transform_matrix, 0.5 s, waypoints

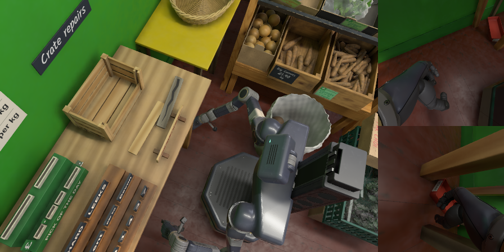R 487 -359 83, 33 -32 -89, 53 84 -11, 20, tips 14 29 124, 23 64 125, 6 64 125, -10 40 66, -21 39 59. L 340 321 347, -27 -34 -90, -96 3 27, 30, tips 16 -16 107, 16 -78 107, 6 -44 74, -10 -40 66, -22 -39 60. Camera 326 401 1883, 9 -38 -92, -93 -36 6
right matrix: -0.777 0.535 0.332 0.487 0.438 0.838 -0.324 -0.359 -0.452 -0.106 -0.886 0.083; gripper: 0.020; thumb: 0.014 0.029 0.124; index: 0.023 0.064 0.125; middle: 0.006 0.064 0.125; ring: -0.010 0.040 0.066; little: -0.021 0.039 0.059
left matrix: 0.066 -0.962 -0.266 0.340 -0.941 0.029 -0.338 0.321 0.333 0.273 -0.903 0.347; gripper: 0.030; thumb: 0.016 -0.016 0.107; index: 0.016 -0.078 0.107; middle: 0.006 -0.044 0.074; ring: -0.010 -0.040 0.066; little: -0.022 -0.039 0.060

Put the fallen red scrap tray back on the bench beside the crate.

right matrix: -0.775 0.537 0.334 0.547 0.440 0.837 -0.325 -0.335 -0.454 -0.105 -0.885 0.061; thumb: 0.015 0.029 0.124; index: 0.023 0.064 0.126
left matrix: 0.066 -0.962 -0.266 0.340 -0.940 0.029 -0.339 0.321 0.333 0.273 -0.903 0.347; ring: -0.010 -0.040 0.065; little: -0.021 -0.039 0.060
